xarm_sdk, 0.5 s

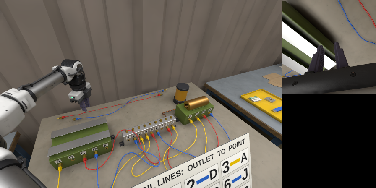R 813 52 168, 0 0 -100, 84 -54 -1, 23. Base. Camera 250 -32 630, 74 -30 -61, -37 -93 0
arm.set_servo_cartesian([813.5, 51.9, 168.0, -179.7, -0.1, 57.1])
arm.set_gripper_position(176)
base.move(0.0, 0.0, 0.0)

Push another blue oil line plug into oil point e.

arm.set_servo_cartesian([891.5, 125.2, 117.6, -179.8, -0.4, 77.5])
